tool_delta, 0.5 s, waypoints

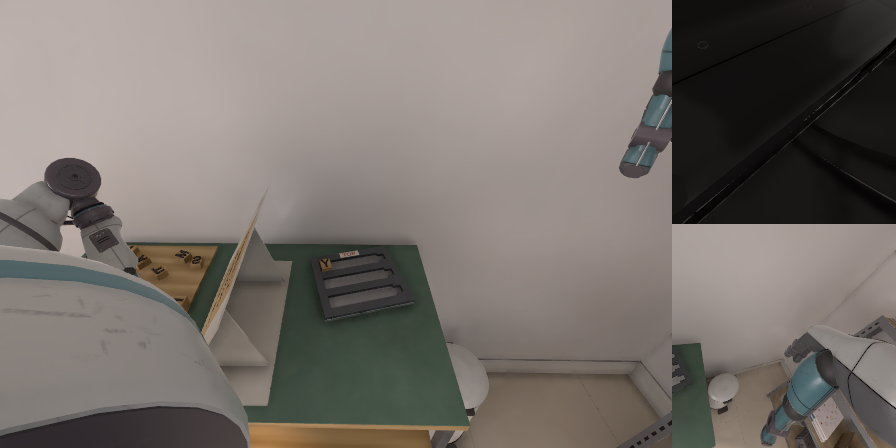R 325 120 302, 0 100 0, 75 0 66, 119, tips 21 -14 152, 30 130 154, 6 130 155. L -420 510 416, 4 100 -2, -75 5 66, 29, tips 21 -24 153, 22 -92 155, 9 -54 93. Base. Camera 1493, 0 60 80, 100 0 0

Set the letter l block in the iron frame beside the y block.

R500500500 L616540593499505560499t500500500i500500500m500500500 B500500500
